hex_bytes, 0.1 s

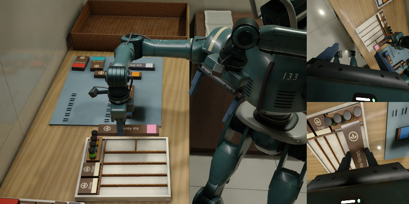R -111 841 926, 0 100 1, 1 -1 100, 42. L 144 607 758, -32 95 -6, -66 -17 73, 110. Base. Camera 956, 0 62 78, 100 0 0

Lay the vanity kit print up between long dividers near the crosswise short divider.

7B574089E80F8017E5A3B800800800800800800000800800800
